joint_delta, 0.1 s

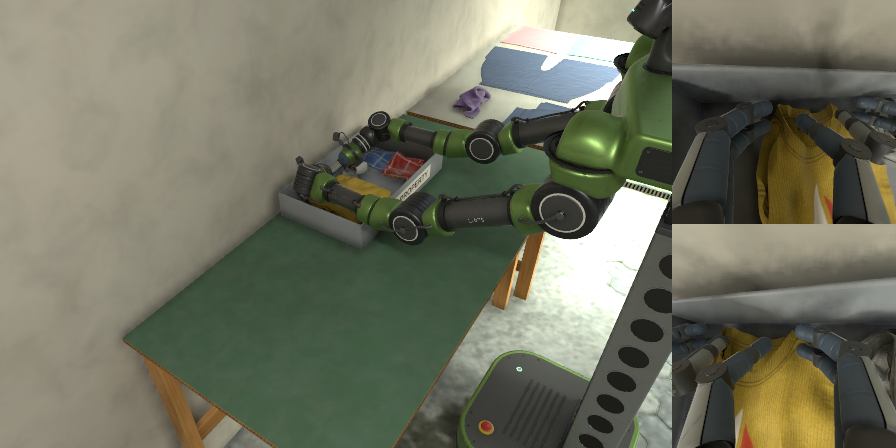R joints -5 55 35 62 -67 59, 873 -32 58, 59 30 -75, 19 -96 -23, 26, tips 0 -22 145, 12 21 147, -12 21 146. L joints -1 53 40 61 -70 60, 870 74 61, 59 -29 -76, -18 -96 22, 26, tips 0 22 145, 12 -21 146, -12 -21 147. Torso joints 489. Base. Camera -54 1087 1004, 49 -61 -62, -80 -60 -4

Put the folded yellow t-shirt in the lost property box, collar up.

R501477598469462573501t500499500i500501500m500500500 L500484582477471564499t500500500i500500500m500500500 B500500500
